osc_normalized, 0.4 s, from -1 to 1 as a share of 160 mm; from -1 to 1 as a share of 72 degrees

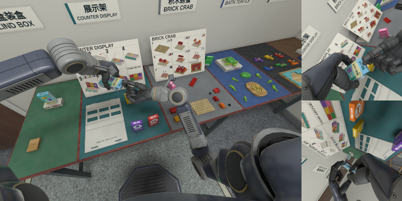R 477 43 255, 40 82 41, 20 36 -91, 0, tips 15 37 125, 16 56 126, 6 43 74, -10 40 66, -22 39 59. L 509 102 242, 7 5 -100, -90 43 -4, 51, tips 15 -13 125, 23 -80 126, 6 -80 126, -10 -43 56, -22 -42 51. Base. Camera 106 -11 614, 58 -10 -81, -16 -99 0

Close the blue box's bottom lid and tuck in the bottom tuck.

[0.014, 0.024, -0.089, -0.133, 0.070, -0.007, 1.00, 0.000, 0.000, 0.000, 0.000, 0.000, 0.000, 0.000, 0.000, 0.000, 0.000, 0.000, 0.000, 0.000, 0.000, 0.000, 0.000, 0.000, 0.000, 0.000, 0.000, 0.000, 0.24, 0.000, 0.000, 0.000, 0.000, 0.000, 0.000, 0.000, 0.000, 0.000, 0.000, 0.000, 0.000, 0.000, 0.000, 0.000, 0.000, 0.000, 0.000]
